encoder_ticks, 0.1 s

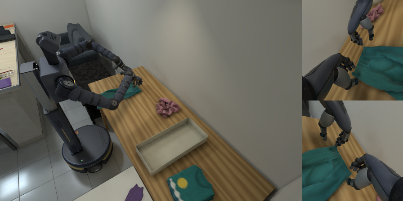R joints 53 19 -49 81 45 -70 8, 638 -49 895, 0 0 -100, 81 58 0, 30, tips 15 25 125, 22 69 126, 4 69 125, -13 70 122, -28 72 109. L joints 92 34 -111 89 72 -38 34, 616 94 897, -1 0 -100, -83 56 1, 30, tips 15 -25 124, 21 -69 126, 4 -70 125, -13 -69 122, -28 -72 109. Torso joints 692. Base. Camera 191 -1228 1896, 33 64 -69, 89 -46 0
2653,2259,1494,2970,2557,1247,2136,30,15,25,125,22,69,126,4,69,125,-13,70,122,-28,72,109,3096,2431,788,3065,2865,1621,2434,30,15,-25,124,21,-69,126,4,-70,125,-13,-69,122,-28,-72,109,692,0,0,2048

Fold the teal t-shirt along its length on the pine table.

2652,2233,1484,2921,2550,1280,2114,30,15,25,125,21,69,126,4,69,125,-12,70,122,-27,72,109,3067,2391,794,3012,2812,1619,2508,29,15,-24,124,21,-69,126,4,-70,125,-13,-69,122,-28,-72,109,691,0,0,2048
